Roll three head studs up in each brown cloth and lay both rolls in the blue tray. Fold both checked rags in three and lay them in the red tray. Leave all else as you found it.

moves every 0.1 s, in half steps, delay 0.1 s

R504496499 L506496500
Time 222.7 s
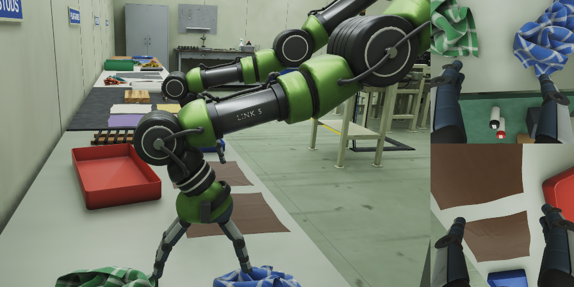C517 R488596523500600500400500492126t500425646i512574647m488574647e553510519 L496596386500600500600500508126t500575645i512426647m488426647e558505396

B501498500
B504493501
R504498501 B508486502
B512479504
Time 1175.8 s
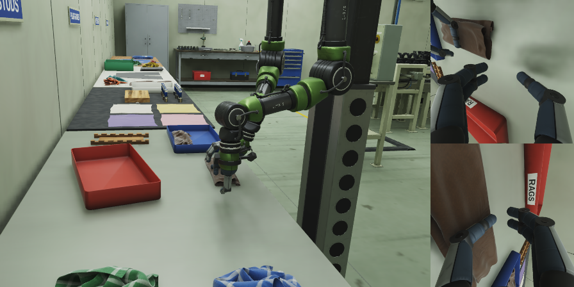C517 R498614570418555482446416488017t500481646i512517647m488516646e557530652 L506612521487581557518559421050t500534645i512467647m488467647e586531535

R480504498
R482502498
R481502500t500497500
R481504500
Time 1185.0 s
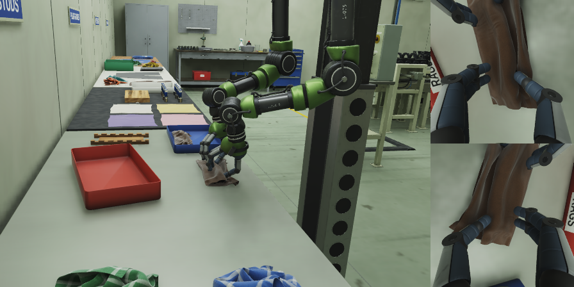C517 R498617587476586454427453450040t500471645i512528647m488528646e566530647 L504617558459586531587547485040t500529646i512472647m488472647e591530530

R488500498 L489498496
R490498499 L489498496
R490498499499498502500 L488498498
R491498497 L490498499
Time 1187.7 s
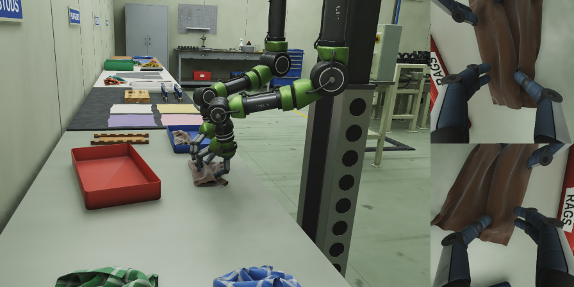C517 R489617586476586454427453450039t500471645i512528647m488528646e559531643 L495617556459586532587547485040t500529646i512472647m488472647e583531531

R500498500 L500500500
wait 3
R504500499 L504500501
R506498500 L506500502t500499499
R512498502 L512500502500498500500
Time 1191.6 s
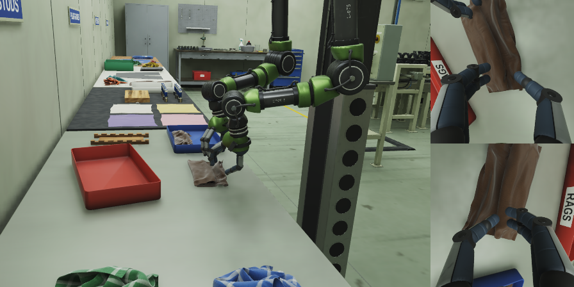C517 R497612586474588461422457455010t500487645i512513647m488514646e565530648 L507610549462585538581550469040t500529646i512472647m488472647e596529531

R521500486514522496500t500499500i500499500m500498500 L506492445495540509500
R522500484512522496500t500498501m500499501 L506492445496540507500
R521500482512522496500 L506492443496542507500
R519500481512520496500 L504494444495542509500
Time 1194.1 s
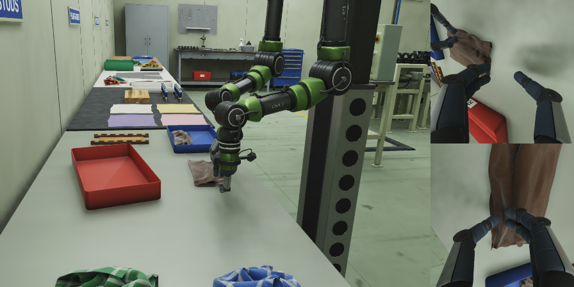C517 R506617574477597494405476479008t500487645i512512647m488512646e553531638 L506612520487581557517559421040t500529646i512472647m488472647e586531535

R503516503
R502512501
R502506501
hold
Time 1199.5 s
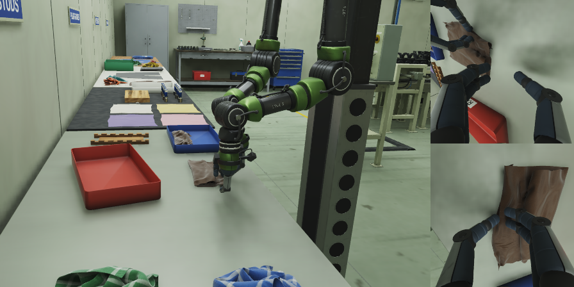C517 R512620560477597495405476480008t500487645i512512647m488512646e548530629 L506612520487581557517559421040t500529646i512472647m488472647e586531535

hold
R502504501
R506504502
R508502501
R513502500t500498501
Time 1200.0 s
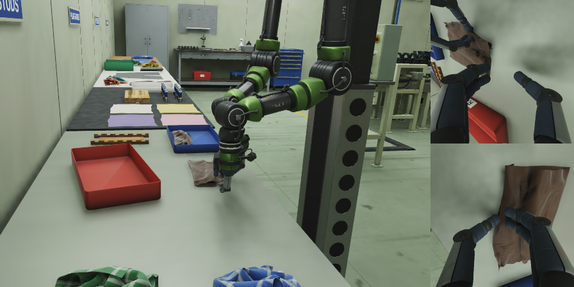C517 R512620559477597495405476480007t500488645i512512647m488512646e547530629 L506612520487581557517559421040t500529646i512472647m488472647e586531535

R517502499
R519502500
R518502502t500496502
R518502502
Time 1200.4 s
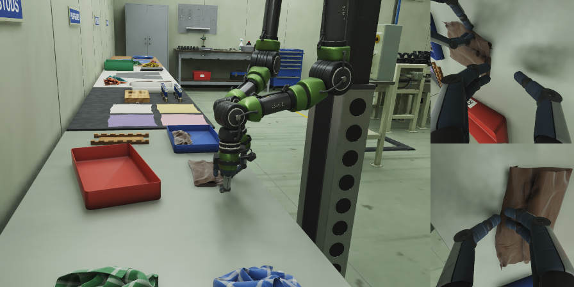C517 R514621559476597495405476480006t500489645i512512647m488512646e548531630 L506612520487581557517559421040t500529646i512472647m488472647e586531535

R516502501t500495502
R517502499
R517502499t500494502
Rt500493502
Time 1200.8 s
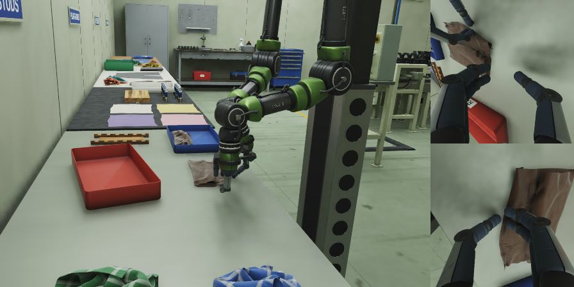C517 R517621559476597495405476480005t500489645i512512647m488512646e549531630 L506612520487581557517559421040t500529646i512472647m488472647e586531535

hold
R506502502
Rt500493503
hold
Rt500493503
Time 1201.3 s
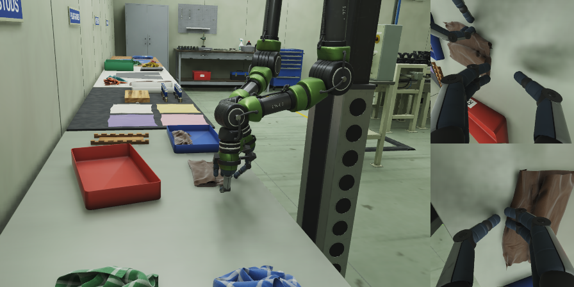C517 R518620559476597495405476480007t500488645i512512647m488512646e549531630 L506612520487581557517559421040t500529646i512472647m488472647e586531535

R502498501t500488502i500504500m500504500
R503494503t500487502
R503488503t500487502i500504500
R503478505500498500500t500491501
R501468504499498502500
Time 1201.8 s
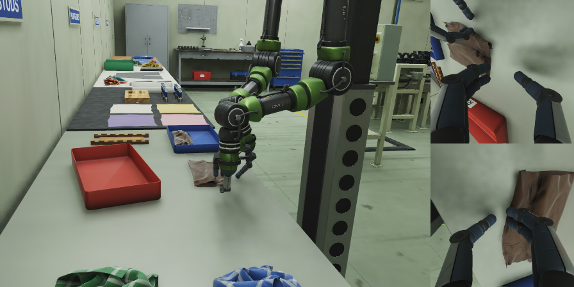C517 R518619559477597495405476480021t500477647i512516647m488516646e549531631 L506612520487581557517559421040t500529646i512472647m488472647e586531535

R496462505498498514500t500503499
R489462507496500526500t500507499
R475464511493500534500t500507499
R461466515492500537500t500505499
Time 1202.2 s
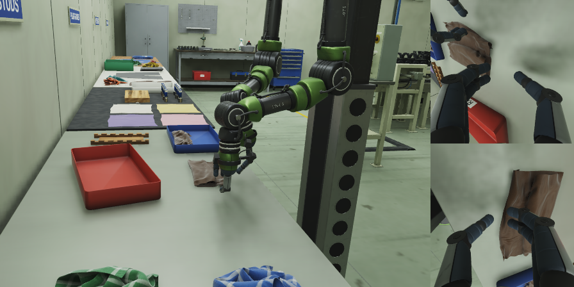C517 R517615559472596494407471479021t500478646i512516647m488516646e551531634 L506612520487581557517559421040t500529646i512472647m488472647e586531535

R449468519491500539500
R443474521491500541500
R443480521491500539500
R443486519491500539500
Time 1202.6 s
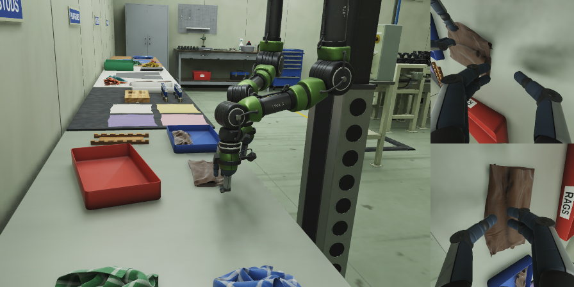C517 R508609562451586489416450481017t500482646i512516647m488516646e555531642 L506612520487581557517559421040t500529646i512472647m488472647e586531535

R446494518493500535500
R444498517493500534500
R444502517492500529500
R444504517493500527500
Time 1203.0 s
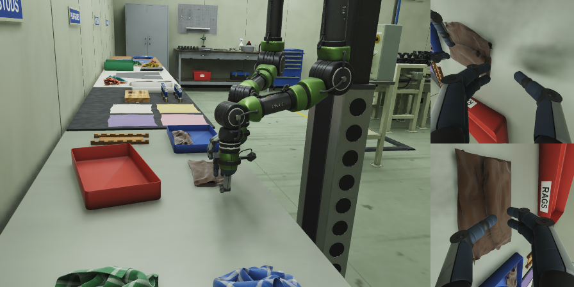C517 R500608564437577486425436483016t500483645i512516647m488516646e556531645 L506612520487581557517559421040t500529646i512472647m488472647e586531535

R444506515493500527500
R447508514495500528500
R454508512495500528500
R459508510494500525500
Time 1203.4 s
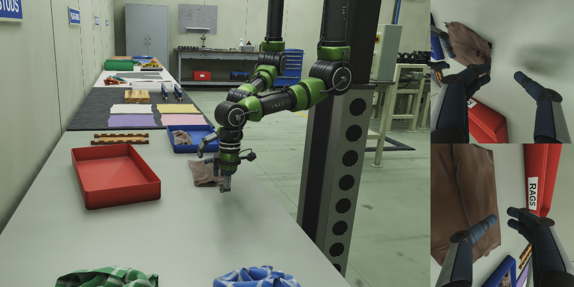C517 R491609566427566484436425486016t500483645i512516647m488516646e557531646 L506612520487581557517559421040t500529646i512472647m488472647e586531535

R468510506495500522500
R476512503497498516500
R483514501
R487516500
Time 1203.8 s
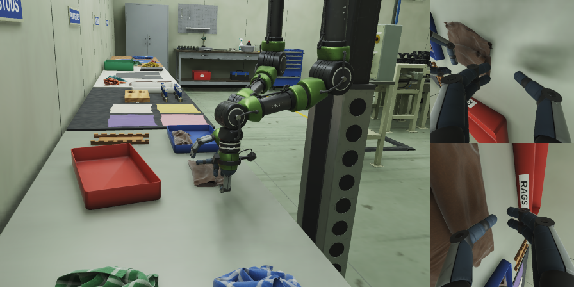C517 R485610567419556482445417488016t500483645i512516647m488516646e557531646 L506612520487581557517559421040t500529646i512472647m488472647e586531535

R492516499499500502500
R496516499
hold
hold
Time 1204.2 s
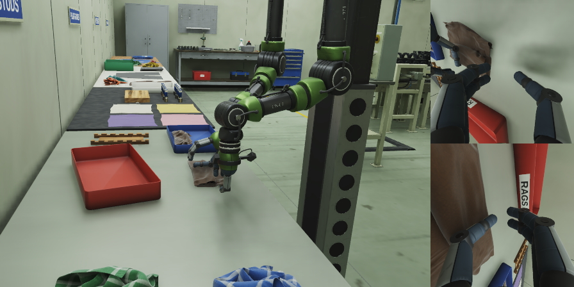C517 R483613567418555482447416488016t500483645i512516647m488516646e556531644 L506612520487581557517559421040t500529646i512472647m488472647e586531535

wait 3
R501500503
R501502503
R501504503
R502506501
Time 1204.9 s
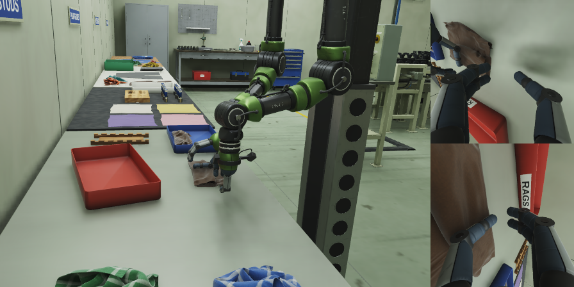C517 R483614567418555482447416488016t500483645i512516647m488516646e556531644 L506612520487581557517559421040t500529646i512472647m488472647e586531535

R502506501
R502506501
R502506501
R502506501
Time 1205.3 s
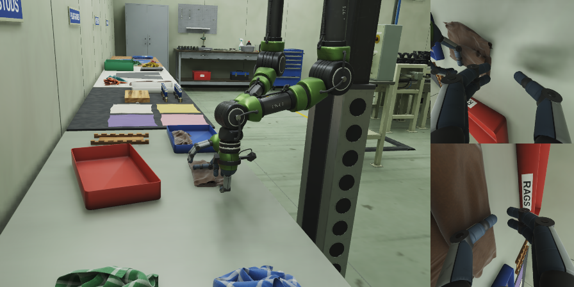C517 R483615567418555482447416488016t500483645i512516647m488516646e555531643 L506612520487581557517559421040t500529646i512472647m488472647e586531535

hold
Rt500498501
Rt500497501
Rt500496501
hold
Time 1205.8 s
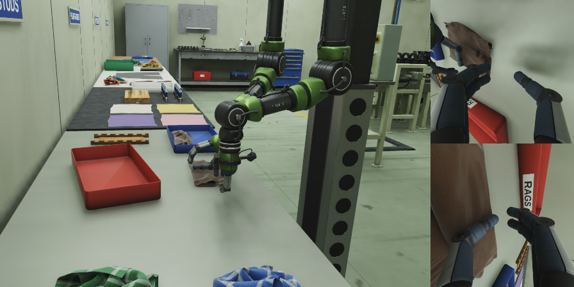C517 R483615567419555482446417487014t500485645i512516647m488516646e555531643 L506612520487581557517559421040t500529646i512472647m488472647e586531535

Rt500495501
R499504502
R497504501t500495501
R494502500t500494501
R492502499
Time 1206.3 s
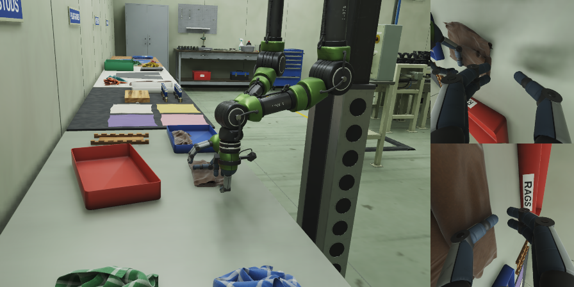C517 R483615567419555482446417487015t500484645i512516647m488516646e555531643 L506612520487581557517559421040t500529646i512472647m488472647e586531535

R490504499
R488504498t500495501
R488504498
R487504500
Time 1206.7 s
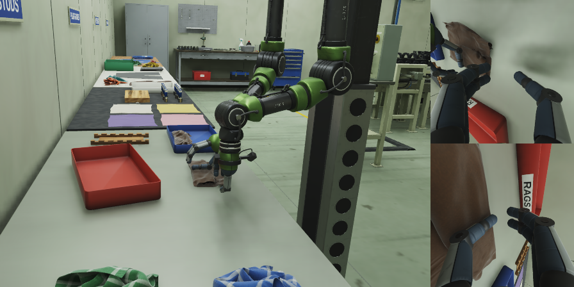C517 R481615566419555482446417487017t500482645i512516647m488516646e555531642 L506612520487581557517559421040t500529646i512472647m488472647e586531535

R487504500
hold
R495504503
hold
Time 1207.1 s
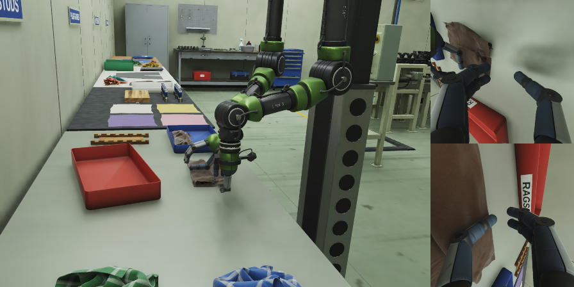C517 R479615566419555482446417487017t500482645i512516647m488516646e554531641 L506612520487581557517559421040t500529646i512472647m488472647e586531535

Rt500496502
hold
hold
hold
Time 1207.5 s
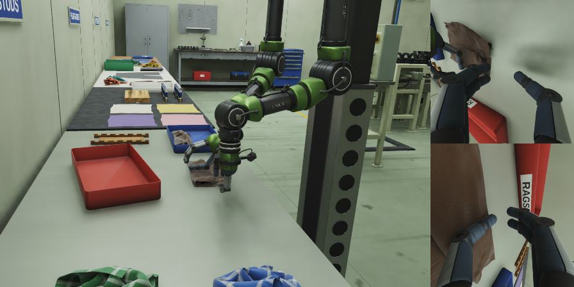C517 R479615566419555482446417488017t500482646i512516647m488516646e554531641 L506612520487581557517559421040t500529646i512472647m488472647e586531535

hold
R497504501t500497500
R491504501
R487504500
R485504499
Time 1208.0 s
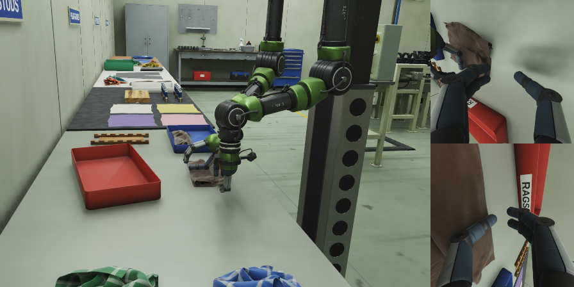C517 R479615566419555482446417488017t500482646i512516647m488516646e554531641 L506612520487581557517559421040t500529646i512472647m488472647e586531535

R485504499499500502500
R485504499
R485504499
R487502500
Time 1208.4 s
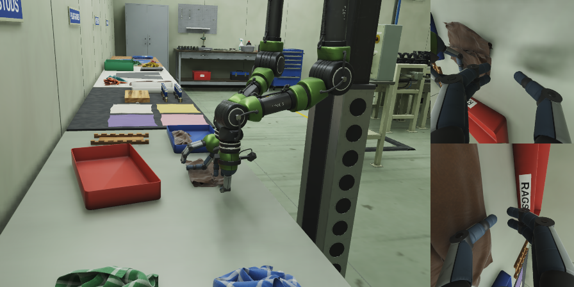C517 R476615566419555482446417488017t500482645i512516647m488516646e553531639 L506612520487581557517559421040t500529646i512472647m488472647e586531535

hold
hold
R497504501
hold
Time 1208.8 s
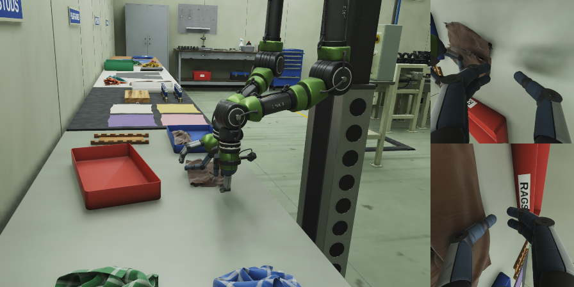C517 R475614565419555482446417488017t500482646i512516647m488516646e553531639 L506612520487581557517559421040t500529646i512472647m488472647e586531535

Rt500498500
hold
hold
Rt500498501
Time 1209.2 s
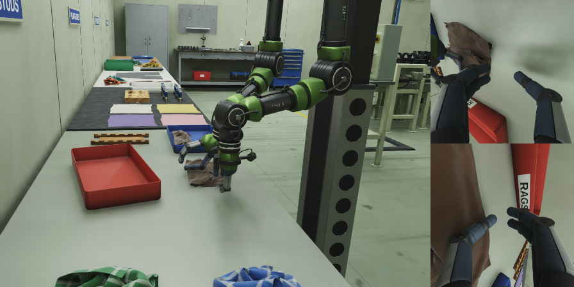C517 R475615565419555482446417488017t500482645i512516647m488516646e553531638 L506612520487581557517559421040t500529646i512472647m488472647e586531535

hold
R502500501500500500500t500497501i500501500m500501500
R502496501t500490500i500507500m500507500
R503490503499500502500t500489500
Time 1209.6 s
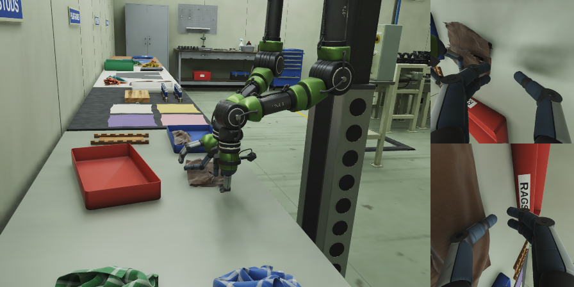C517 R475614565419556482446417488020t500481646i512518647m488518647e553531638 L506612520487581557517559421040t500529646i512472647m488472647e586531535

R505482504499500504500t500489500i500505500
R509474505
R515472505501502496500
R521472507503502484500t500503500
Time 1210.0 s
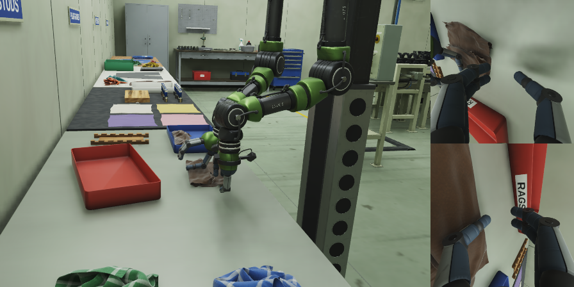C517 R475612566418555482447416488035t500471646i512523647m488523647e553531640 L506612520487581557517559421040t500529646i512472647m488472647e586531535

R528478509507502473500t500505500
R537482514507500466500
R543488516508500463500
R547490518509500461500t500501500
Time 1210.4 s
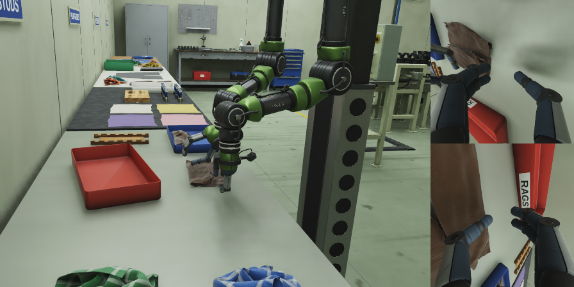C517 R480609567426566484436425486031t500475646i512523647m488523647e555531641 L506612520487581557517559421040t500529646i512472647m488472647e586531535

R545494517509500459500
R543498516507500458500
R537504514507500458500
R534510513507500458500
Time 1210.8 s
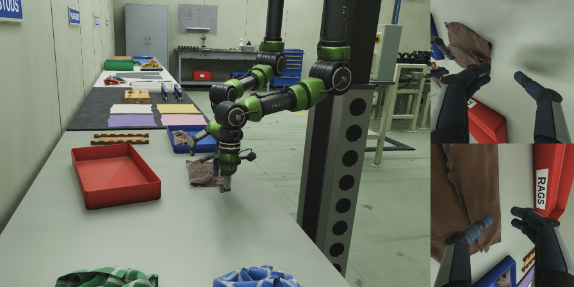C517 R487609570442581488421441483030t500476646i512523647m488523647e555531641 L506612520487581557517559421040t500529646i512472647m488472647e586531535

R530512510508500463500
R525514508506500468500
R518512508505500478500
hold
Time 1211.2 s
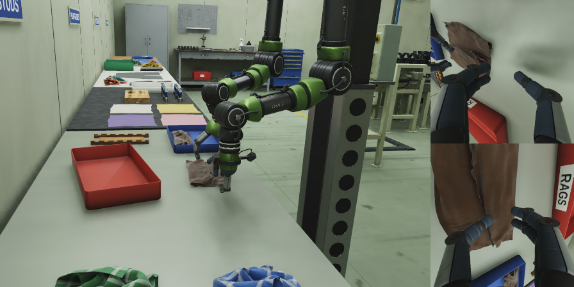C517 R492611571459591491411458481030t500476646i512523647m488523647e552531638 L506612520487581557517559421040t500529646i512472647m488472647e586531535

hold
hold
hold
R501500498
R502502494
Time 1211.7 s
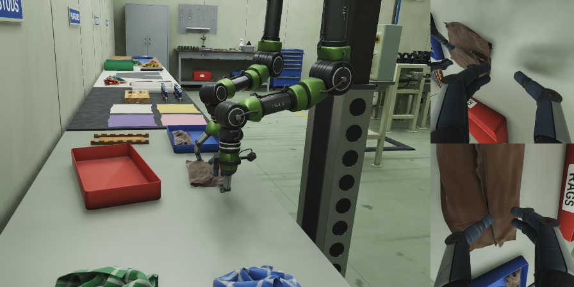C517 R492611572462592492410462480030t500476646i512523647m488523647e551531637 L506612520487581557517559421040t500529646i512472647m488472647e586531535

R502506486
R503510478
R503512472501500498500
R503514472
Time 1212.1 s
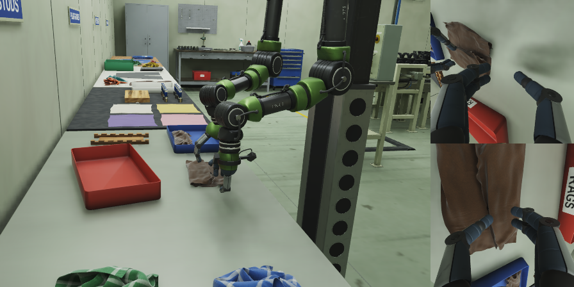C517 R493613569463592492410462480030t500476646i512523647m488523647e550531635 L506612520487581557517559421040t500529646i512472647m488472647e586531535

R504516476
R503516484
R503516492
R501516498
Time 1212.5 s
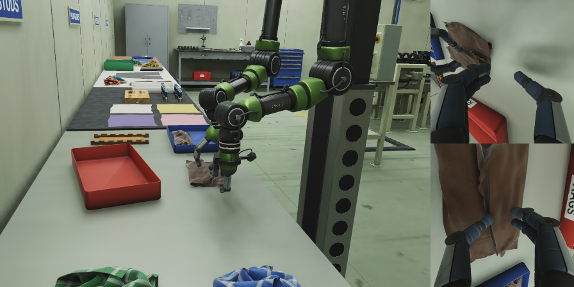C517 R493615566463593492409462480030t500476646i512523647m488523647e547531632 L506612520487581557517559421040t500529646i512472647m488472647e586531535

R500516500
R498512499
R497510501
hold
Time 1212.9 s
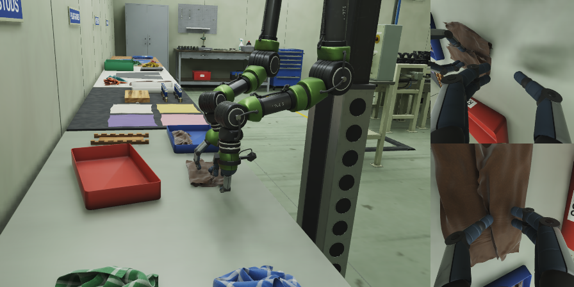C517 R493618565463593492409462480030t500476646i512523647m488523647e547531631 L506612520487581557517559421040t500529646i512472647m488472647e586531535

hold
hold
R502500501
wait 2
Rt500501500
hold
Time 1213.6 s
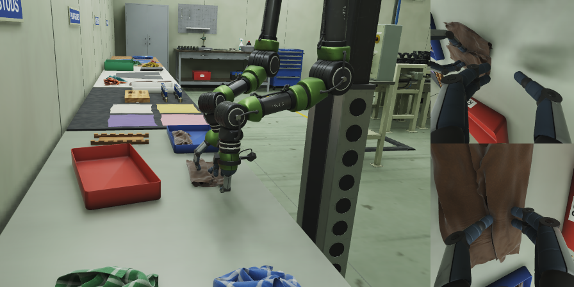C517 R492618565463593492409463480030t500476645i512523647m488523647e547531631 L506612520487581557517559421040t500529646i512472647m488472647e586531535

R502502501
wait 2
R499502502
R501504503t500499500
R505504504
R511504504
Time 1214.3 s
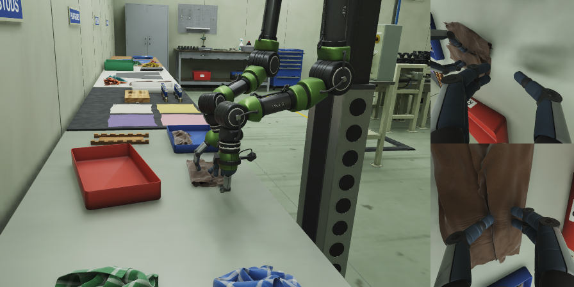C517 R492619565463593492409462480029t500477645i512523647m488523647e546531630 L506612520487581557517559421040t500529646i512472647m488472647e586531535

R513502504
R515502505
R515500505t500497501
R515500505
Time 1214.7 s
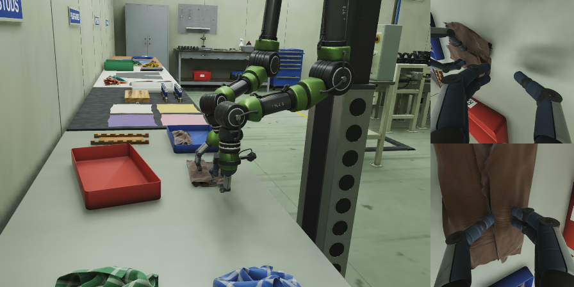C517 R494619566463593492409462480028t500478645i512523647m488523647e547531632 L506612520487581557517559421040t500529646i512472647m488472647e586531535

R515502505t500496501
R513502504
Rt500496501
hold
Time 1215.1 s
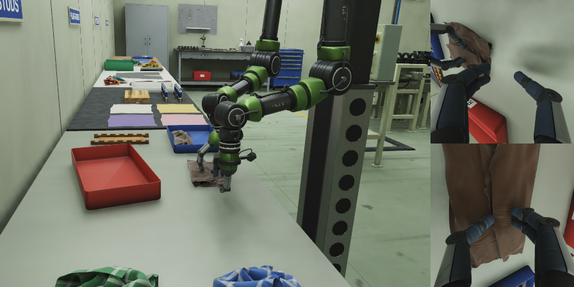C517 R496619566463593492409462480028t500478645i512523647m488523647e548531633 L506612520487581557517559421040t500529646i512472647m488472647e586531535

Rt500495501
hold
Rt500494502
hold
R505502504
R509502503t500494501
R513502504
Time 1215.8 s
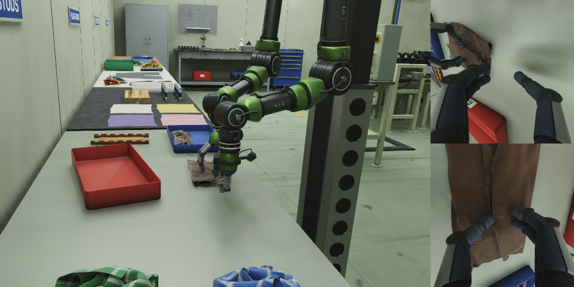C517 R496619566463593492409462480029t500477645i512523647m488523647e548531633 L506612520487581557517559421040t500529646i512472647m488472647e586531535

R515502505t500493501
R515502505
R515502505
R515502505
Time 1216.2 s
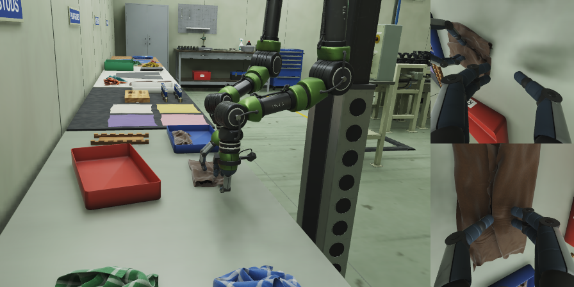C517 R498619566463593492409462480029t500476645i512523647m488523647e549531634 L506612520487581557517559421040t500529646i512472647m488472647e586531535

R515502505t500494502
R513502504
hold
R507502504
